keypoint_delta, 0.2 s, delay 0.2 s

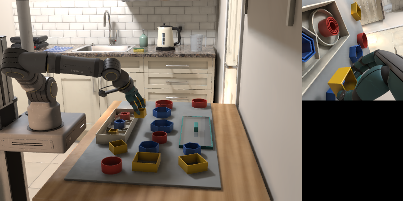R -48 398 1214, 41 90 -10, 23 0 97, 34, tips 13 16 104, 18 62 105, 4 63 105. Base. Camera 487, 0 28 96, 100 1 0

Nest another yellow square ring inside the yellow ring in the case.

R416502420506501523493501495t501508499i500495499m500497499 B500500500
